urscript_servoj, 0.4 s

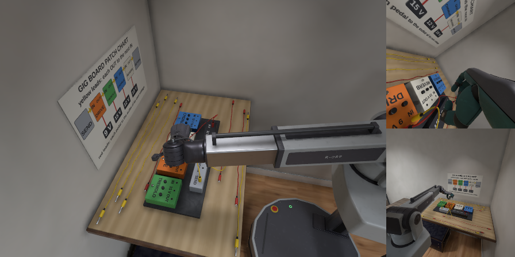R joints -18 84 186 -60 -91 79, 727 37 194, -8 -45 -89, 46 -81 37, 8, tips 17 29 104, 18 67 105, 7 36 87, -8 31 78, -18 32 71. Torso joints 695. Base. Camera 468 597 902, 24 -65 -72, -94 -34 -1
servoj([-0.3226, 1.4670, 0.186, -1.0541, -1.5836, 1.3858])
rq_move(233)
set_thumb([0.017, 0.029, 0.104])
set_index([0.018, 0.067, 0.105])
set_middle([0.007, 0.036, 0.087])
set_ring([-0.008, 0.031, 0.078])
set_little([-0.018, 0.032, 0.071])
set_torso([0.695])
set_base([0.000, 0.000, 0.0000])

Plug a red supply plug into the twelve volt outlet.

servoj([-0.2904, 1.4973, 0.182, -1.0121, -1.6083, 1.5176])
rq_move(234)
set_thumb([0.017, 0.028, 0.104])
set_index([0.017, 0.067, 0.105])
set_middle([0.006, 0.036, 0.087])
set_little([-0.017, 0.033, 0.071])
set_base([0.000, 0.000, 0.0001])
